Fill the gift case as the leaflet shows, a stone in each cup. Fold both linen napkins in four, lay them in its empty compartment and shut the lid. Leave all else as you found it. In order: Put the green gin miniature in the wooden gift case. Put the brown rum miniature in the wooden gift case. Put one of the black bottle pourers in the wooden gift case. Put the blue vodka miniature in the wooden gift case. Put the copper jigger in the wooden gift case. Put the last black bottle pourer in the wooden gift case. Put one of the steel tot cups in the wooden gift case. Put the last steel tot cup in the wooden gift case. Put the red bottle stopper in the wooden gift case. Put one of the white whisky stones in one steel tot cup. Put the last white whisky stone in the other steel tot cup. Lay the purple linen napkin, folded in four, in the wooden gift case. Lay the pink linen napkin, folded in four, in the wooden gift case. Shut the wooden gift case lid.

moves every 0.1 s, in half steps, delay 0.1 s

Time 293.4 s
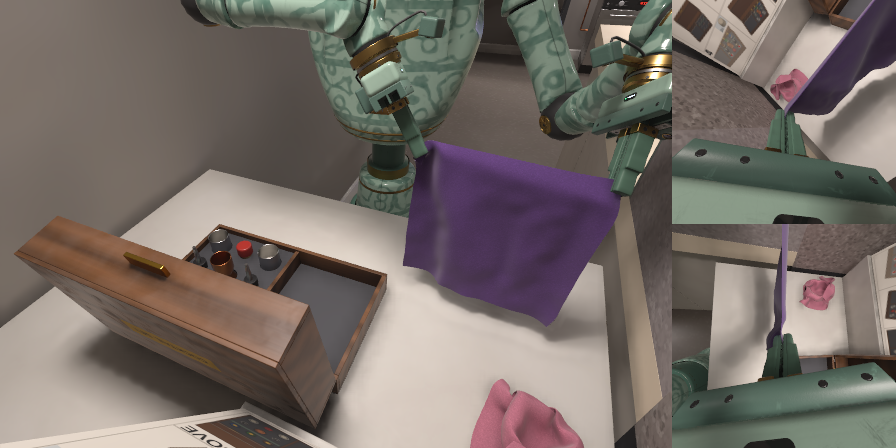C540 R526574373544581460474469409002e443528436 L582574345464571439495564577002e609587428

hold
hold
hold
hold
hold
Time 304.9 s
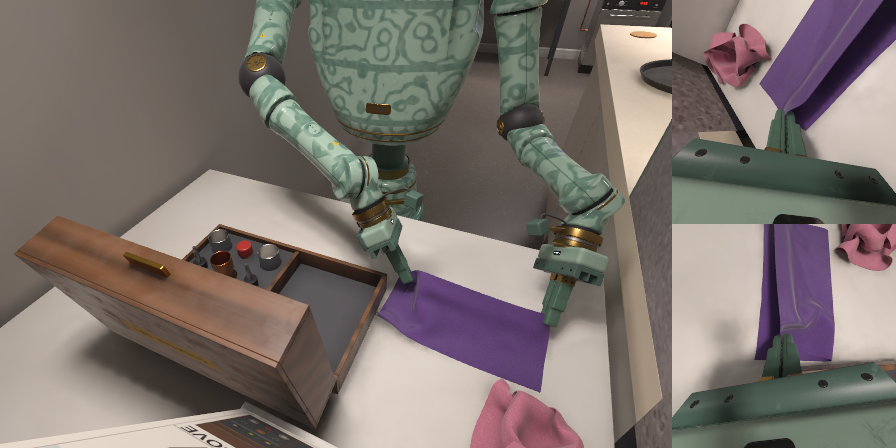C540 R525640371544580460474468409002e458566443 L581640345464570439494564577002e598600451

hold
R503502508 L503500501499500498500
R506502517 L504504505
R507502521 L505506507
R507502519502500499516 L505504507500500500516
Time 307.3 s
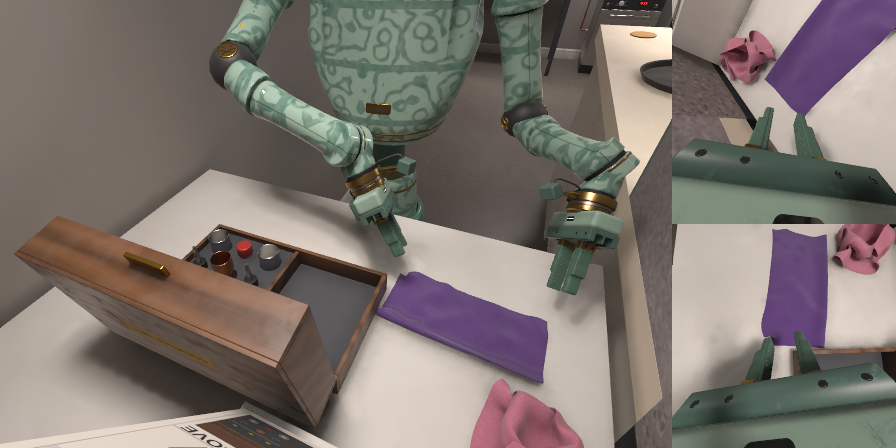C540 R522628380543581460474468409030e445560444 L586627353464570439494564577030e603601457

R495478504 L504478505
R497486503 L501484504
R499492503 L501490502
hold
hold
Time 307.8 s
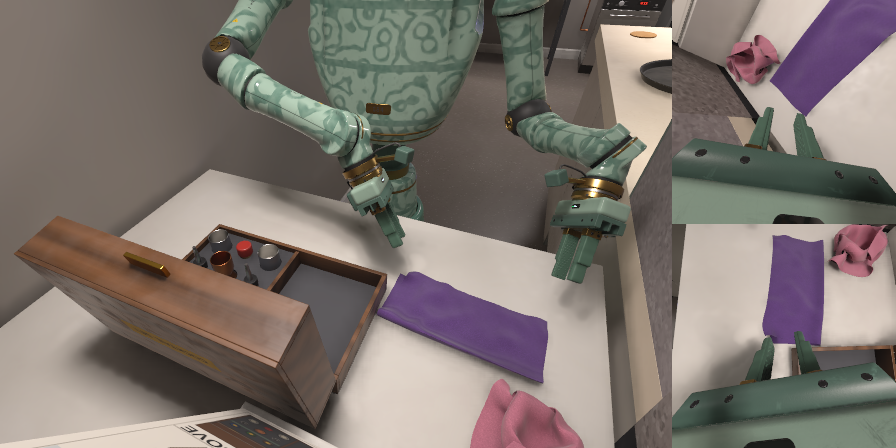C540 R521624380543581460474468409030e443558443 L587623354464571439494563577030e605600458

hold
R487484500500500500510 L494498502501496502510
R472468499 L489498504504490505500
R458458500501498502500e463464503 L482500509508486510500
R451458501501496504500e460456502 L478500510510482511500
R453470500502490512500 L478498510511478513500
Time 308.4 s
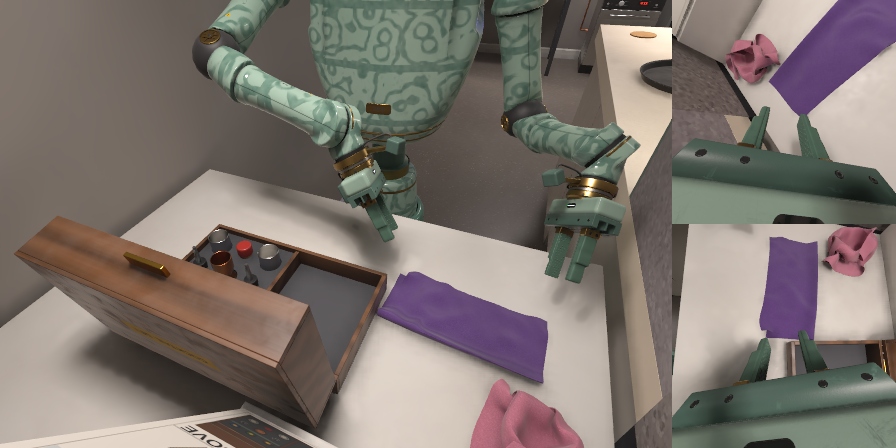C540 R516618380543581460475468409040e437553444 L584623355465571439486561578040e602601458

R456486503503484520500 L478500510511478513500
R458496502503480525500 L478500510511480513500
R462500501503480525500 L478500510511480513500e458504502
R462500501503480525500 L476498511511480513500
R460500502503480525500 L476498511510480511500
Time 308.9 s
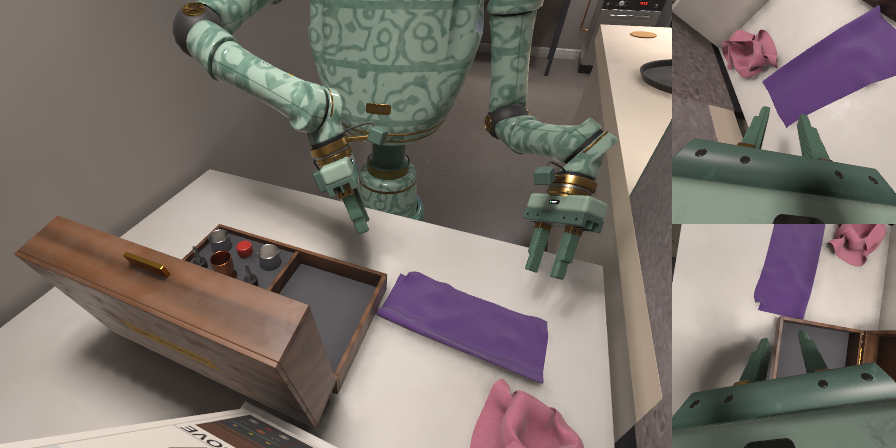C540 R504614381534588467494467406040e433543442 L578623357468573440464549579040e592603460

R460498502503480525500 L478500510512480510500
R460498502503480525500 L478500510511478513500
R460498500503480525500 L476500511511478513500
R461498499503482525500 L477498513511480513500
R460498502503482525500 L479498512511480513500
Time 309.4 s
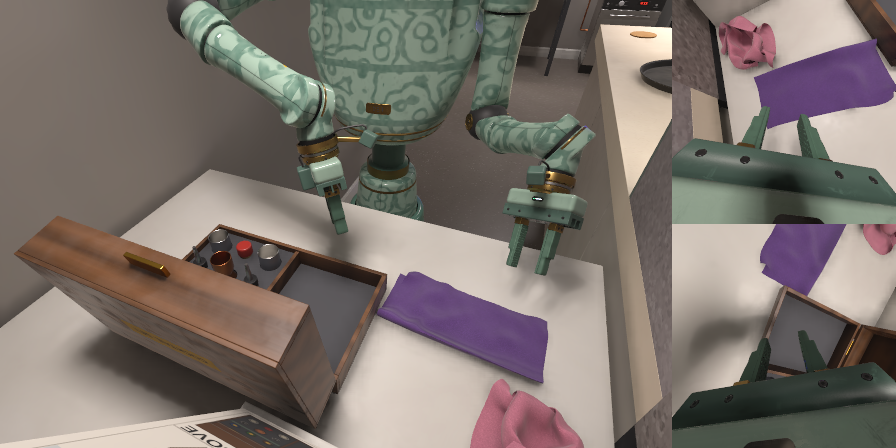C540 R493614381518595474520471406040e434535440 L572623360471576442443536574040e582603461

R460498502504480524500 L478500510511480513500e474498503
R460498500503480525500 L476500511510480511500e489500504
R460498500503480525500 L476500511510478511500e498500505
R461496499503480525500 L479500512511480513500e501500504
R461496499503482525500 L479500512511480513500e501500502
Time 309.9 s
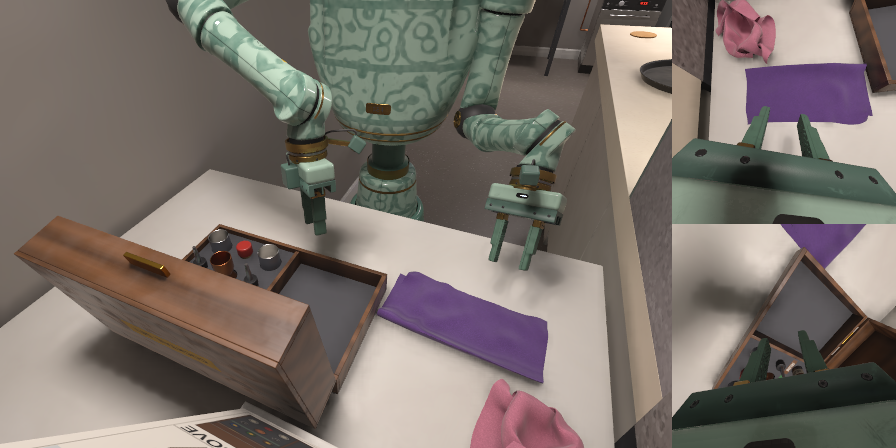C540 R483614381501598479543481412040e436529439 L566623363474578444426521564040e576603462

R460496500503482525500 L476500511511480513500e500500500
R461496499503480525500 L476498511511480513500e500500500
R466498500502482523500 L480498509510482511500e504500499
R470498500502486518500 L484500508508486510500e510500498
R478496499502490512500 L488500507506490506500e510500498
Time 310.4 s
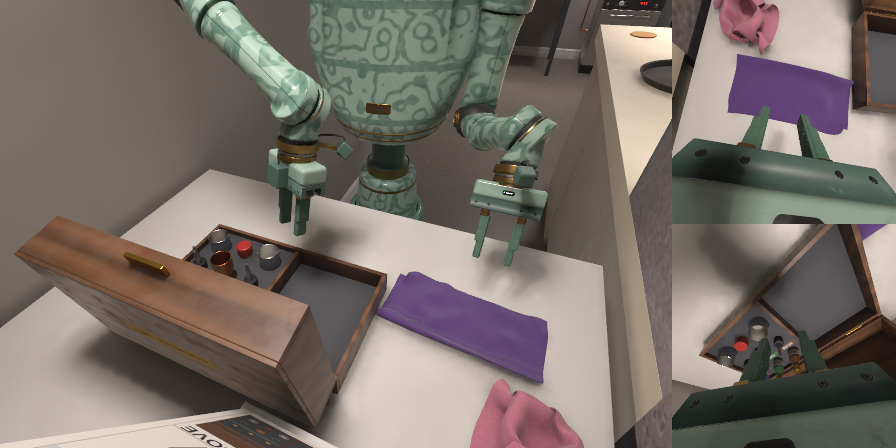C540 R472613381483596480561494421040e439524438 L560623366475581447413506550040e577603463

R485498501502494510500 L491498505504492505500e508500499
R492498501500496506500
hold
hold
hold
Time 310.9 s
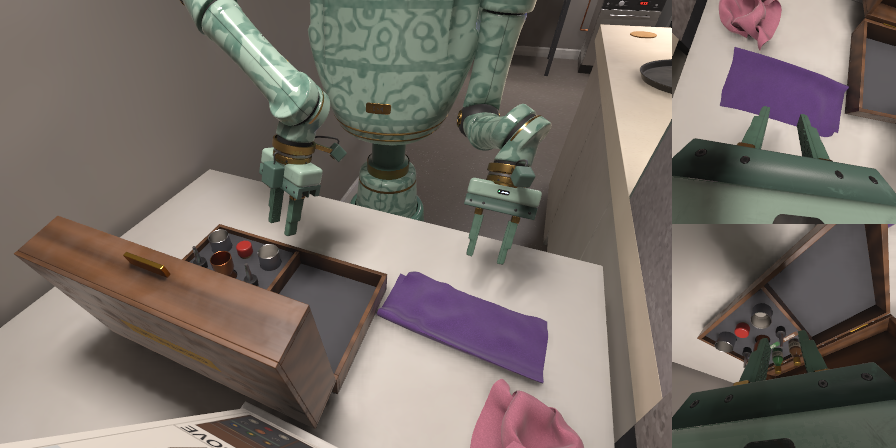C540 R469613381477595480566500425040e440522437 L558623367475582448410501544040e578603463

L494500502 B500501501
L484500504500502500500 B502502505
L477500506500504500500 B504504510
L474500505500504500500 B504505512
L480500503500504500500 B503504510
L489498504 B502502506
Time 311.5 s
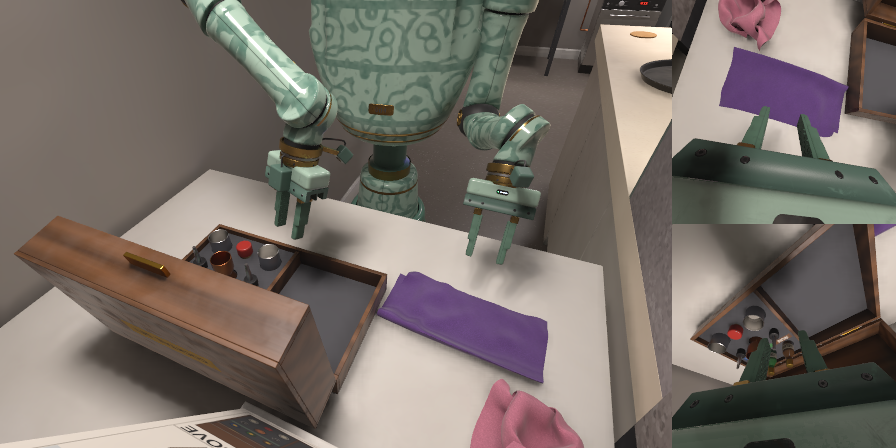C540 R473613377477595479568500426040e442522433 L558623367475582448410501544040e578603463

hold
hold
hold
hold
Le514502497
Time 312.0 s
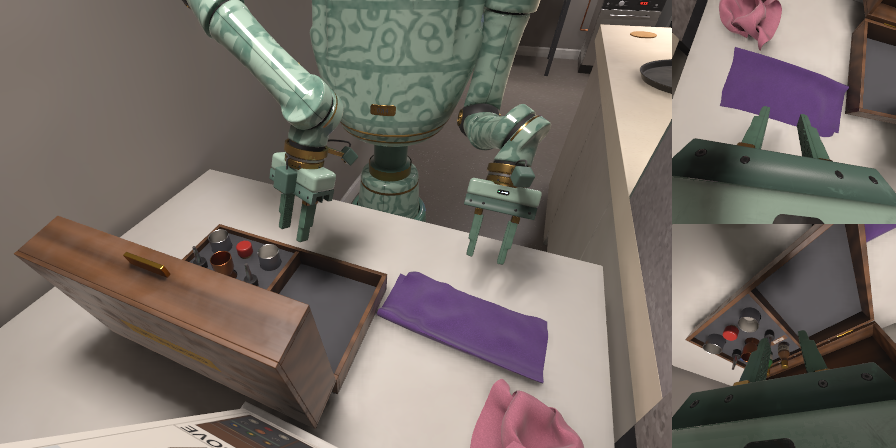C540 R474613376478595479569500427040e443522432 L558623367475582448410501544040e579603463

L500498500e550502491
Le579500484
Le590496478
Le590490474
Le587482471
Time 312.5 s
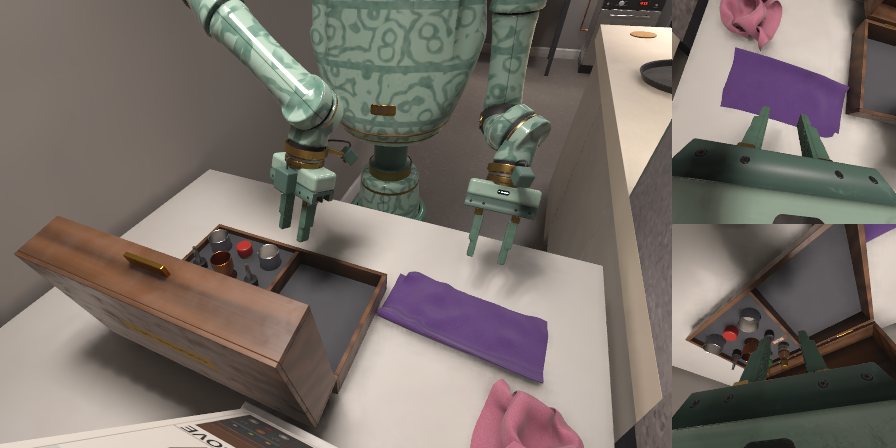C540 R474613376478595479569500427040e443522432 L558623367476582448410501544040e593603459

Le586474467
L500498500e582468462
Le577464460
Le556470467
hold
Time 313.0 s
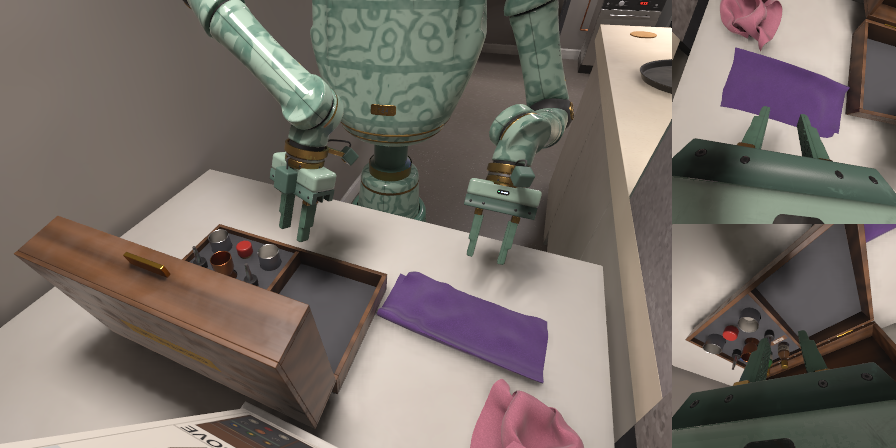C540 R474613376478595479569500427040e443522432 L558623367476582448410501544040e615596450

L499498503
hold
hold
hold
L498500501 B500500501
L492500501 B501501503
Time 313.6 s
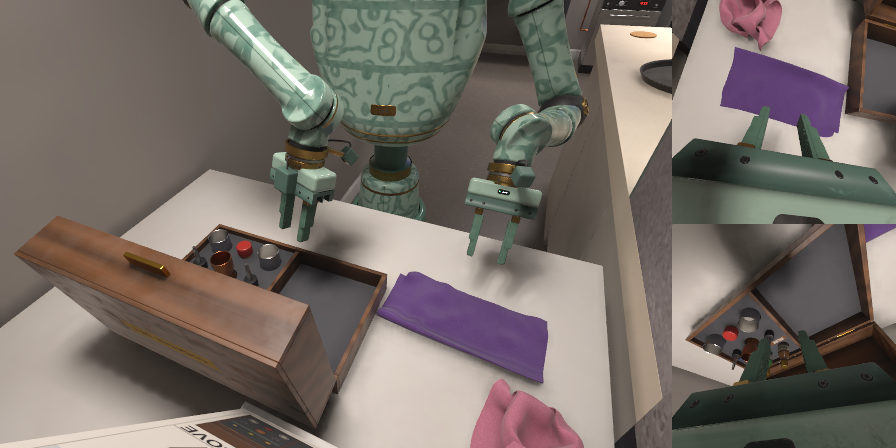C540 R474613376478595479569500427040e443522432 L558623367475582448410501544040e618594448

L486498503500502500500 B502502505
L482498504500504500500 B503503507
L477500506500504500500 B503504509
L471500508500506500500 B504505511
L467498510500506500500 B505506514
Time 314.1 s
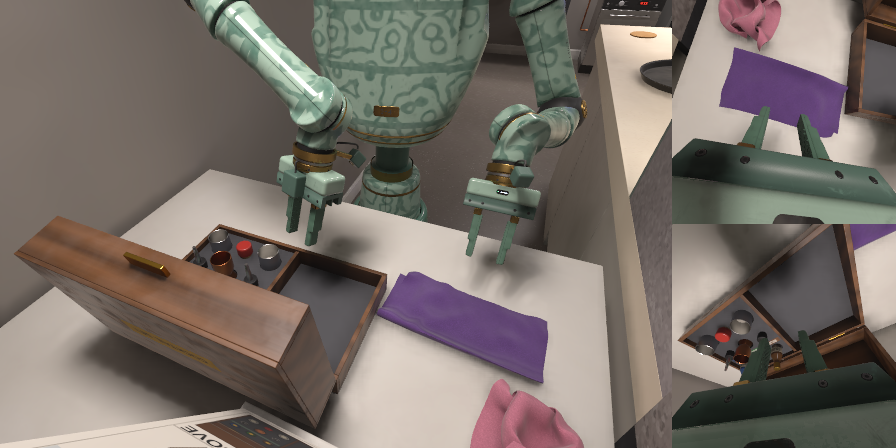C540 R478613373478595479570500429040e446522428 L557623367475582448410501544040e618595448

L463498509500506500500 B506507516
L458500509500506500500 B506507517
L453500513500508500500 B507508519
L450498516500510500500 B507509520
L447498513500510500500 B507509521
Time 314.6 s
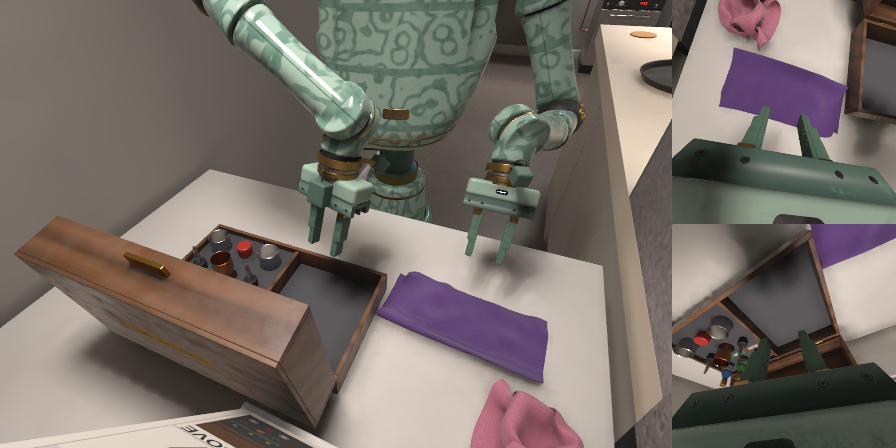C540 R489613366480595477575500434040e453522419 L557623367475582448410501544040e617597447

L447500513500508500500 B508509522
L444500516500508500500 B508510523
L442498515500510500500 B508510524
L444498516500510500500 B509510524
L444500516500510500500 B509510523
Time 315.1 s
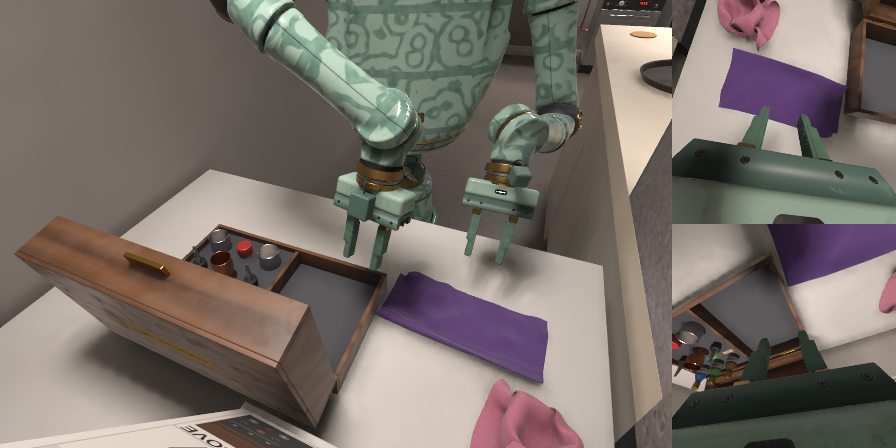C540 R505613357482595475580500440040e464522407 L557623367475582448410501545040e616599447

L443500514500510500500 B508510523
L444498516500510500500 B508510523
L447496517499510503500 B508510522
L450498514499508503500 B507509521
L453500513500508500500 B507508520
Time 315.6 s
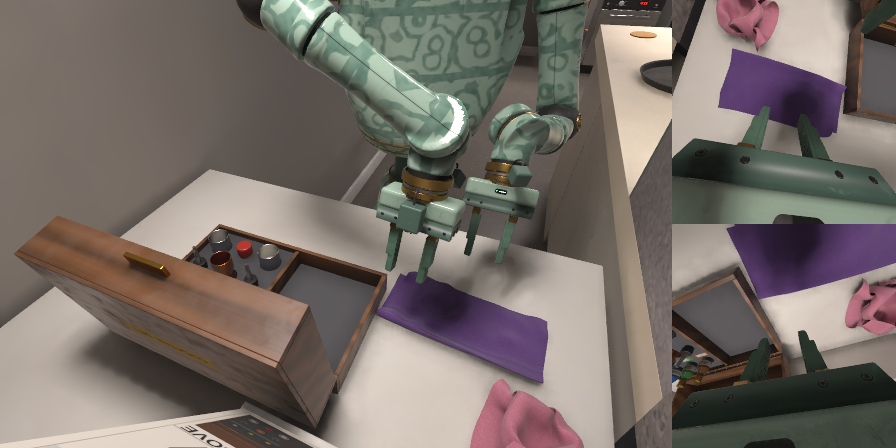C540 R521613349484595474585500448040e476522396 L557623367475581448411501545040e616600447

L453498513500508500500 B507508519
L459498510500506500500 B506508517
L463500509500506500500 B505507515
L469498509500506500500 B505506513
L471498508 B504504511
